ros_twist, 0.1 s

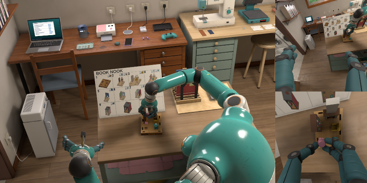R 517 -182 981, 24 -12 -96, -83 -53 -14, 10, tips 0 -14 145, 12 16 146, -12 10 146. L 464 361 1271, 62 -66 -43, -78 -56 -26, 126, tips 0 75 145, 12 -74 147, -12 -74 147. Base. Camera -247 941 2152, 47 -65 -59, -83 -55 -7

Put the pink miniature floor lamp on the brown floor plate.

right_twist: {linear: {x: 0.012, y: 0.000, z: -0.052}, angular: {x: 0.05, y: -0.03, z: -0.07}}
right_gripper: {position: 0.000}
right_thumb: {thumb_x: 0.000, thumb_y: 0.000, thumb_z: 0.000}
right_index: {index_x: 0.000, index_y: 0.000, index_z: 0.000}
right_middle: {middle_x: 0.000, middle_y: 0.000, middle_z: 0.000}
left_twist: {linear: {x: 0.000, y: 0.000, z: 0.000}, angular: {x: 0.00, y: 0.00, z: 0.00}}
left_gripper: {position: 0.126}
left_thumb: {thumb_x: 0.000, thumb_y: 0.000, thumb_z: 0.000}
left_index: {index_x: 0.000, index_y: 0.000, index_z: 0.000}
left_middle: {middle_x: 0.000, middle_y: 0.000, middle_z: 0.000}
cmd_vel: {linear: {x: 0.000, y: 0.000}, angular: {z: 0.00}}
